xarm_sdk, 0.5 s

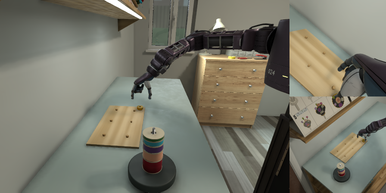R 579 -192 99, -1 11 -99, 100 -1 -1, 45, tips 13 0 104, 13 79 106, 5 36 62, -8 34 55, -18 32 49. Base. Camera 592 550 397, -4 -93 -37, -100 3 2
arm.set_servo_cartesian([579.2, -191.7, 98.7, -179.5, -6.5, 89.6])
arm.set_gripper_position(476)
arm.move_thumb(12.5, -0.1, 104.4)
arm.move_index(12.8, 78.9, 105.5)
arm.move_middle(5.3, 36.3, 62.1)
arm.move_ring(-8.1, 33.9, 55.0)
arm.move_little(-17.7, 32.4, 49.5)
base.move(0.0, 0.0, 0.0)

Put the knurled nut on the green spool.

arm.set_servo_cartesian([582.7, -242.2, 57.0, -180.0, -0.2, 87.0])
arm.move_thumb(12.5, -0.8, 104.5)
arm.move_index(12.8, 79.6, 105.4)
arm.move_middle(5.3, 36.3, 62.2)
arm.move_ring(-8.1, 33.6, 55.1)
arm.move_little(-17.5, 32.4, 49.5)
base.move(-0.2, 0.2, 0.0)
